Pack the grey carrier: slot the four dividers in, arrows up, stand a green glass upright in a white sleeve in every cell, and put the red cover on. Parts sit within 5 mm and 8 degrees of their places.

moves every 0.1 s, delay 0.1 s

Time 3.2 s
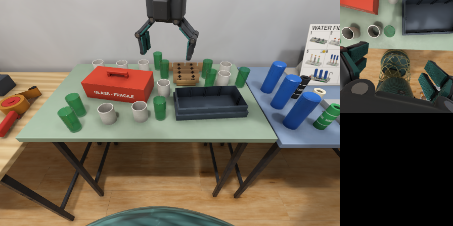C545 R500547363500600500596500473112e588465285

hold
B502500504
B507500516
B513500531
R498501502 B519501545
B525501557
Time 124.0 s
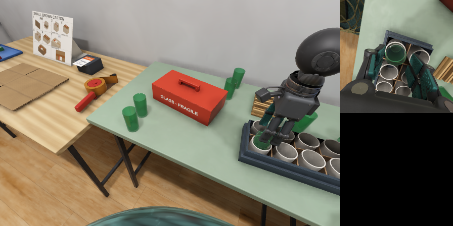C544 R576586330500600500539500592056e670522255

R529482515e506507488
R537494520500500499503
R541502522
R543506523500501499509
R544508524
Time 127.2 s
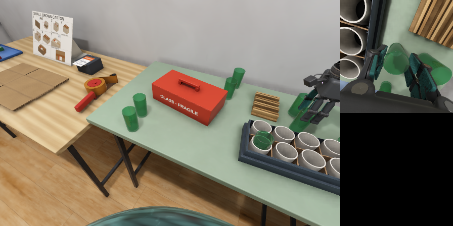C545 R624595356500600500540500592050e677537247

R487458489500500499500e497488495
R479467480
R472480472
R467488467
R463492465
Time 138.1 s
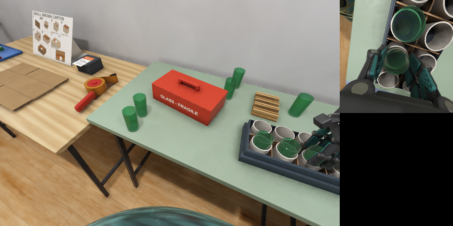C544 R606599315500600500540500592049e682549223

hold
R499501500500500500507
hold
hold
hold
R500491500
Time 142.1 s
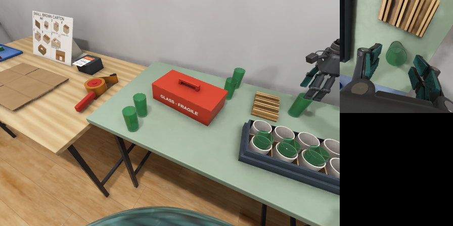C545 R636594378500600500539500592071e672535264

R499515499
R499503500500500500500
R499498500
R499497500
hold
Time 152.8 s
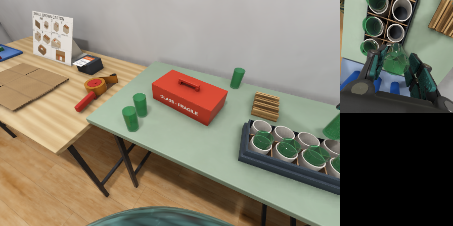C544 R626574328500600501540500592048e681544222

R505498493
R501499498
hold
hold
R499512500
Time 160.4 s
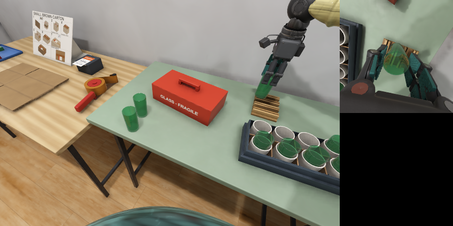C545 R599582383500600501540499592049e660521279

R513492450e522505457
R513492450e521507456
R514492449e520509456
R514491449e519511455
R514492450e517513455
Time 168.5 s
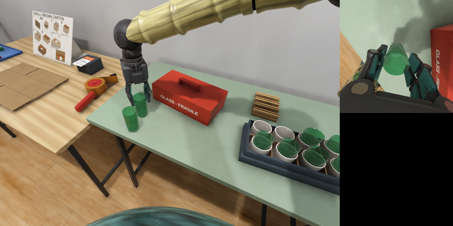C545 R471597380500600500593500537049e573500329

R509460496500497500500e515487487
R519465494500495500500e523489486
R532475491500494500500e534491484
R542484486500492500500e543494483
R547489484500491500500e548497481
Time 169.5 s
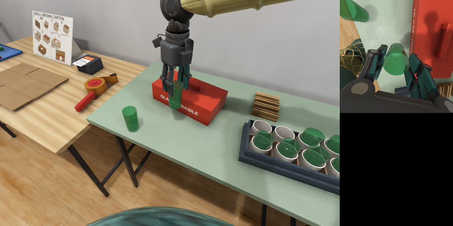C545 R512576367500600501580500560049e614495308

R550494483499492500500e545508472
R550496484499491499500e543510472
R550497484500491499500e542513470
R550497484500491499500e542514468
R550497484499491499500e540516468
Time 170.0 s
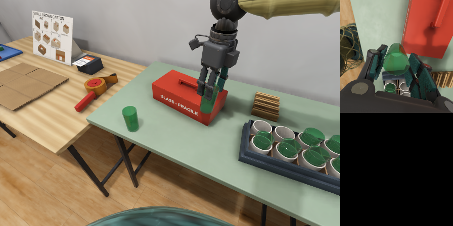C545 R539574357500600501569500572049e639501291

R550497485499491500500e538517466
R550497484500491500500e537518463
R550496483500491499500e535519463
R550496484500491499500e532521463
R550497485499491499500e530522462
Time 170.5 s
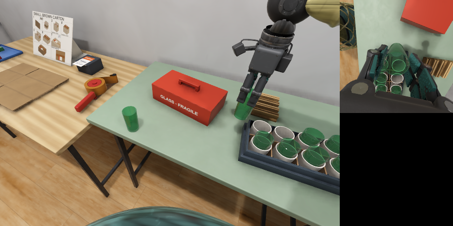C544 R566573348500600501556500583049e659512271

R550498484499491499500e528524462
R549500484500492499500e526525462
R544503486500492499500e522524466
R538504488499493500500e518522471
R528504492499495500500
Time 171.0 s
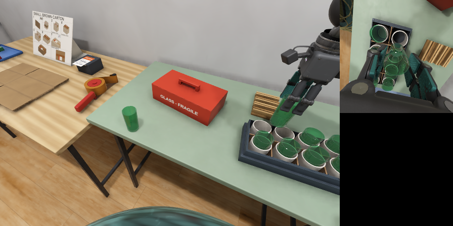C545 R591573340499600500542500591049e672525251

R518502495500497499500
R508500498
R502499499
hold
hold
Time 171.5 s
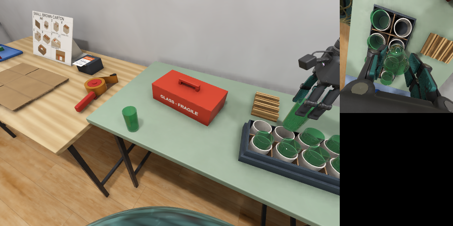C545 R597574338500600500540500592049e674528247

R499512500
R499525500
R500530500
R500529500e504513503
R499529500
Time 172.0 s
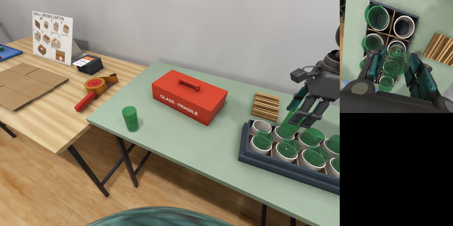C545 R597586338500600500540500592049e675532248

R498530500
R499525500
R500519500
R500512499
R499506499
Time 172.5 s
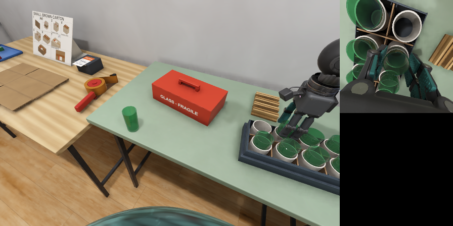C545 R596599338500600500540500592049e676536249

R499502500
hold
hold
R500500500500500500507
hold
hold
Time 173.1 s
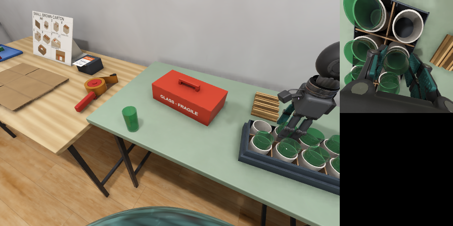C545 R596599338500600500540500592057e676536249

hold
R499491500
R499475500e498495499
R494464501
R486462502
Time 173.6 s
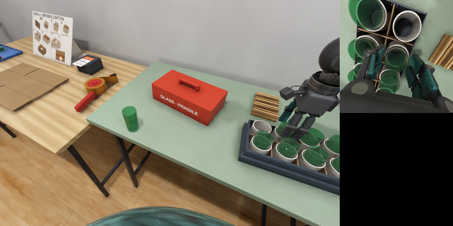C544 R596592338500600500540500592056e676533249

R474470504
R462483506e484477527
R453494508e481478536
R449500509e477478540
R447503508e474478540
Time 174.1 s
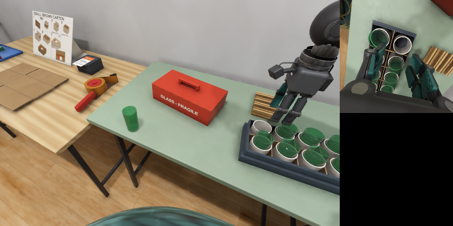C545 R578581342501600500540500592056e666520264

R446504508e472479540
R446503508e469480541
R446503508e467482541
R447503508500500501504e465483539
R447504509e463485538
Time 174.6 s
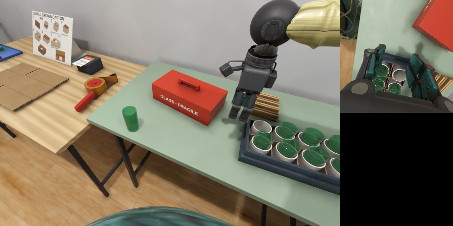C545 R549583346501600500540500592056e648509287

R447503509500500501505e461486537
R446503508e460488536
R446503508501500501503e458489534
R447504509e456491532
R447503509500500501503e455492531
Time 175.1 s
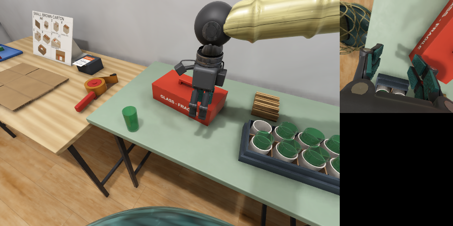C545 R520585351501600500540500592066e625502306

R446503509e454494529
R446503509e453496527
R447504509e453497525
R447503509e453498523
R447503509e452500521
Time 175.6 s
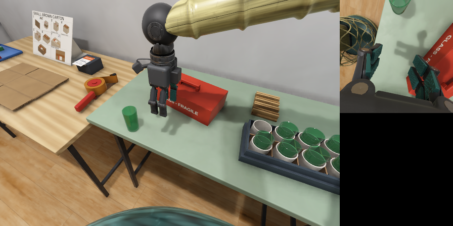C545 R491586356501600499540500592070e599499321

R449503509e454501519
R454503508e458502516
R464502506e467503511
R475501505e477503507
R486500503
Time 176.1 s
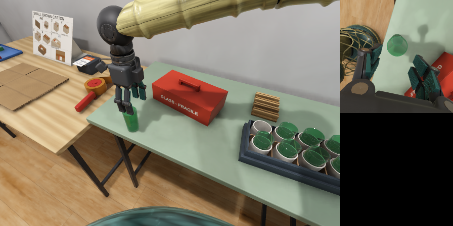C545 R467588360501600499540500592070e578500329

R494500501
hold
hold
hold
hold
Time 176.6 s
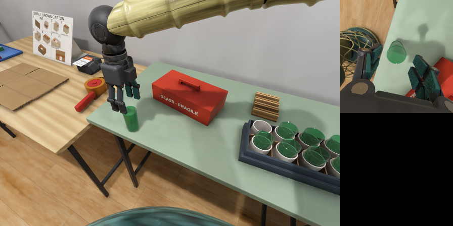C545 R465588360500600500540500592069e577500329

hold
R501501500
hold
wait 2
R500511500
R500523500e497509507
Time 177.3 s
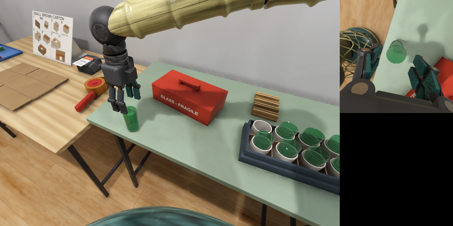C544 R465590361500600500540500592069e577501330

R499528501e497512509
R500526500500500500477e497510507
R500515499e498506504
hold
hold
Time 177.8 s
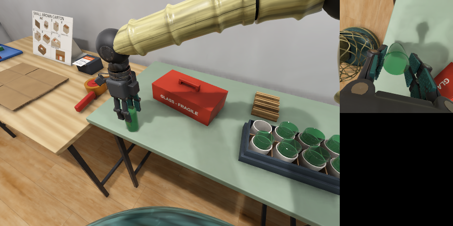C545 R465600361500600500540500592049e576505333

R500498500
hold
hold
hold
R503485500
R510471499
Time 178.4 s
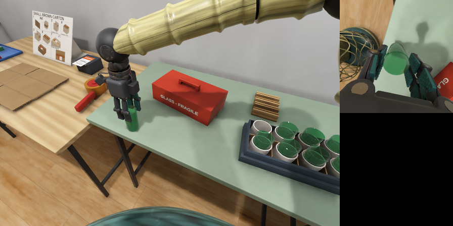C545 R465599360500600500540500592049e576504331

R523470496e526489487
R536478495e537493486
R546486496e544496483
R551490494e548498480
R553493493e549500479
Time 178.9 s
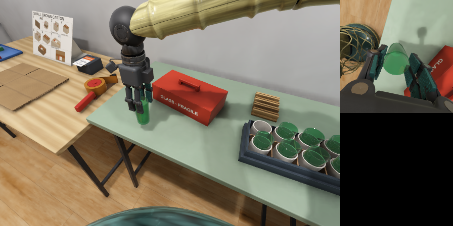C545 R482587358499600500540500592049e597500322

R553493494e548501477
R553493494e547502475
R553493493e546504473
R553493493e546505471
R553493493e544507470
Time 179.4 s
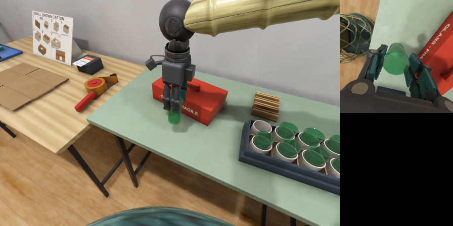C545 R511583355499600500540500592049e623502308

R553493494e543508468
R553493494500500499500e541510467
R553492494e540512465
R553492494e538513464
R553493494e536514463
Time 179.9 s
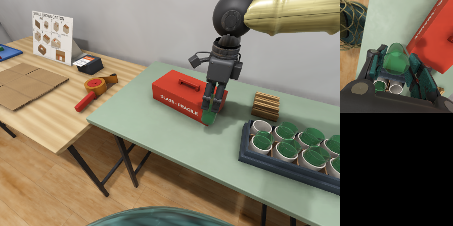C545 R540579351499600500540500592049e646508289

R553493494e534514463
R552493493e532516463
R551493494e529517463
R548493495e524516466
R542494496e520514471
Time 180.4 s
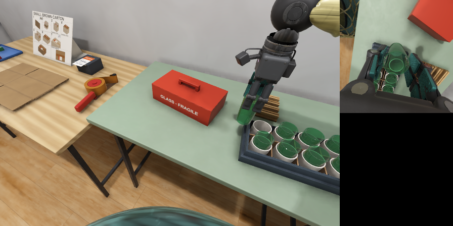C544 R569575347499600500540500592049e663517268

R530496497
R519497498
R509498499
hold
hold
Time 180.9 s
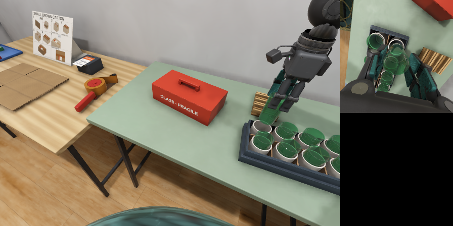C544 R581574346500600500540500592049e667520262

hold
hold
R500512500
R499524500
R499530500e505513504
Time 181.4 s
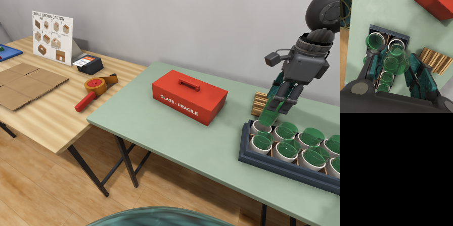C544 R581579346500600500540500592049e667522262

R499529500
R500529500
R499529500
R499526499
R499520499e503510503
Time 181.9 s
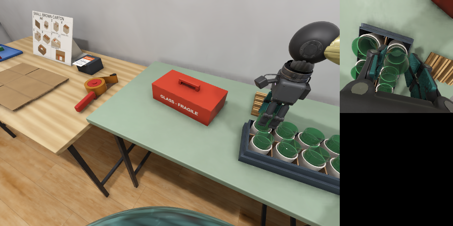C545 R581595346500600500540500592049e669527265

R500512500
R500506500
hold
hold
hold
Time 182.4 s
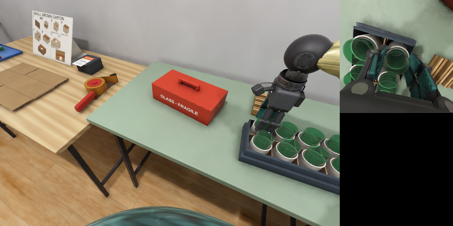C545 R581599346500600500540500592049e669529265

R500500500500500500510
R500500500500500500506
hold
hold
R499497500
R499482500
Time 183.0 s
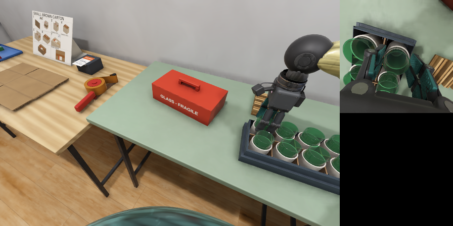C545 R581599346500600500540500592056e669529265

R498467502
R491461507500501500500e491483505
R483464514500503500500e485481516
R473476525500504500500e478479529
R464487532500504500500e471479540
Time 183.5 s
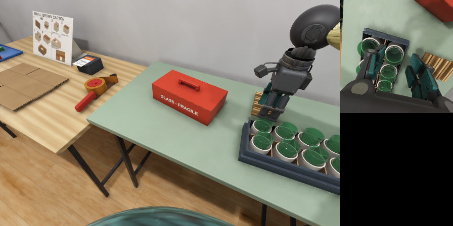C544 R576582350500600500543500590056e663519271

R459494536500505500500e466481545
R458495537500505500496e464484545
R459496537500505500500e463487543
R458496538501505500492e462488541
R458496538501505500500e461490539
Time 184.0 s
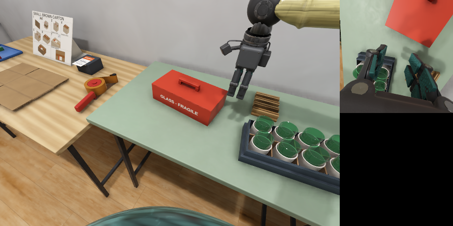C545 R554579370500600499551501586049e643510295

R458495537501505500500e460492537
R458496537501505501500e459494536
R459496537501505501500e459496534
R462496535501505500500e460498530
R466497531501504500500e464500525
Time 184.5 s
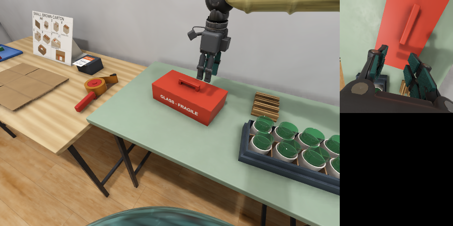C545 R532576390500600499559501581047e621508314

R475498523501503500500
R484499515501502500500
R493499507
hold
hold
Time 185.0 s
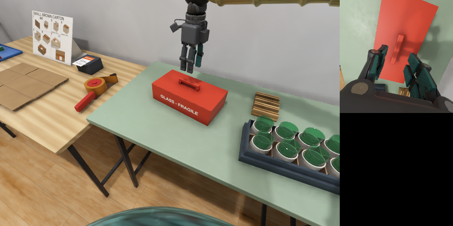C545 R522575400501600500562500579047e612507320

hold
R500513500
R500527500e504512506
R501535500e505516508
R501534500e504514507
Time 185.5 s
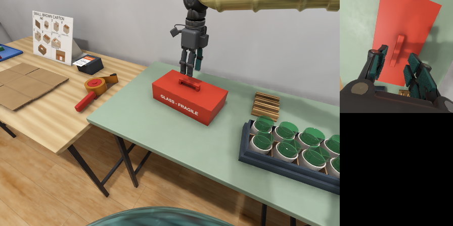C545 R522583400501600500562500579047e613511322

R500529499e503511506
R499523500500500501460
R500514500500500501460
R500506500500500500460
hold
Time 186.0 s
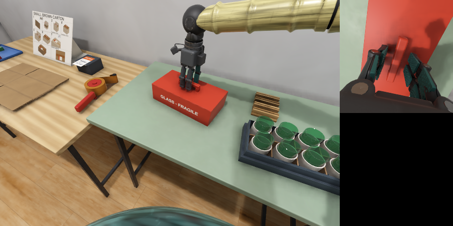C545 R522596399500600500562500579047e614516324

hold
hold
R500499500500500500460
R500499500500500500476
hold
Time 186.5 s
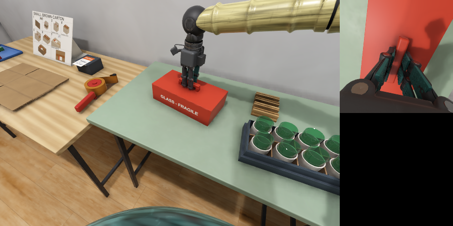C545 R522596400500600500562500579017e614516324

hold
R503484497
R508469492500499500500e508488487
R518461482501498500500e519486478
R528464474500497500500e528486471
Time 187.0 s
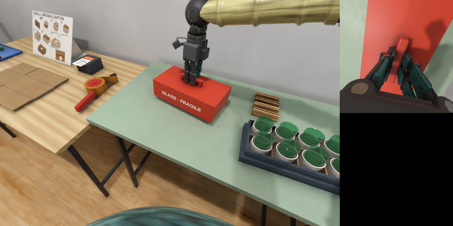C545 R527585396500600500560500580017e618511319

R533464471500497500500e532487467
R533466470500497500500
R533469470499497500500
R534473469499496500500e531494465
R537483466500496500500e535501464
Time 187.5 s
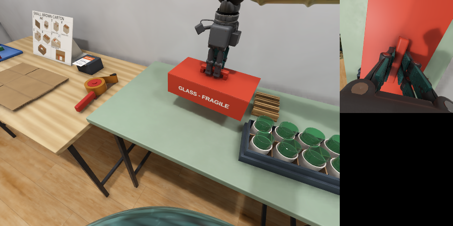C545 R543569381500600500556500583017e632506304

R540493463500497500500e537506462
R541497462499497499500e537510460
R541497462499496499500e536512459
R541497463499496500500e535513456
R542497462499497500500e534515454
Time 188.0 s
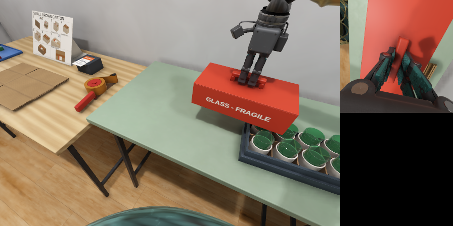C545 R567566359500600500549500587017e655511277

R542498462500497500500e531518454
R542498463500496499500e530520453
R541497462499496499500e528523453
R541497462499497500500
R538499465499497500500
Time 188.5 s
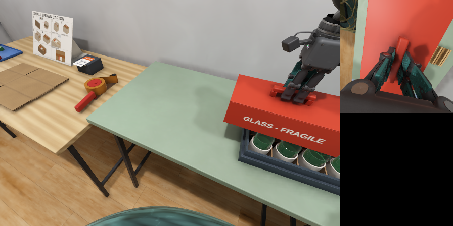C545 R589565338500600500543500590017e671523251

R533500470499497500500
R524501478
R516501485500499499500
R507501493
hold
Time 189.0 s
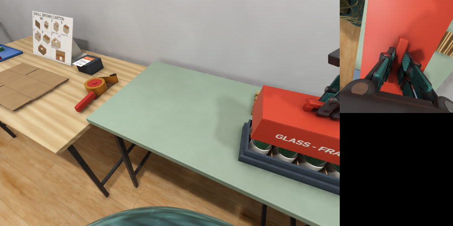C544 R601566327500600500540500592017e677531236

hold
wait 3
R499498500
hold
hold
hold
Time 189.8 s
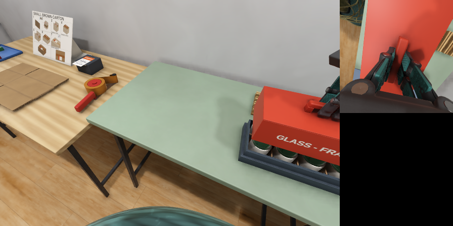C545 R601566327500600500540500592017e677531236

R499509500499500500500
R499520500e504511502
R499527500
R500527500500500501500
R499521499
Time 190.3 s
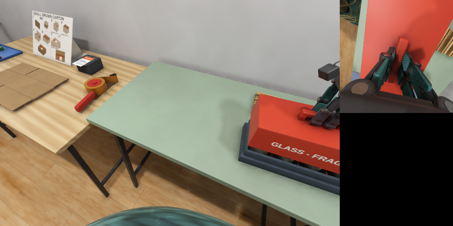C545 R601577327500600499540501592017e678536237

R499515499
R499513500
R499513500
R499512500
R499510500
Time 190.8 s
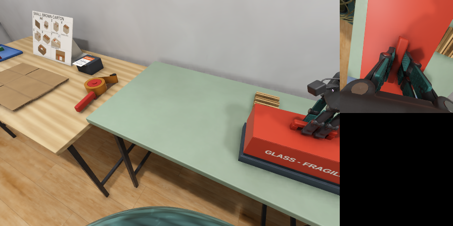C545 R601586327500600499540501592017e679539237

R500507500
R500504500
hold
hold
hold
R499500500500500500523
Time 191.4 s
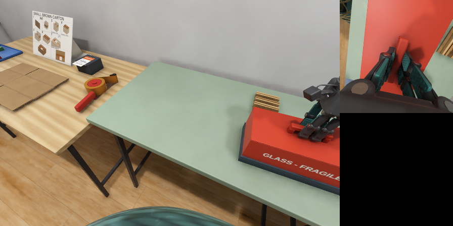C545 R601588327500600499540501592017e679539237

hold
hold
hold
R500490500
R499474500
